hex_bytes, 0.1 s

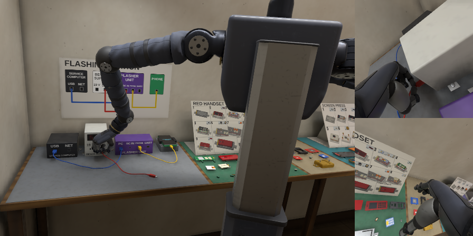R 500 225 1204, 0 100 0, 18 0 98, 96, tips 15 -12 123, 21 106 124, 4 106 125, -13 107 122, -28 104 102. L -314 511 1089, -1 100 5, 95 -1 31, 0, tips 17 -37 106, 19 -51 108, 6 -44 71, -10 -40 63, -21 -39 57. Base. Camera 1341, 2 27 96, 100 -8 0

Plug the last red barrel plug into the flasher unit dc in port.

800800800800800800000800800800800800800800800800800800800800800800800800800800800800FFF7FA82981C7FD7DB81F8018007F4800800800800800800800800800
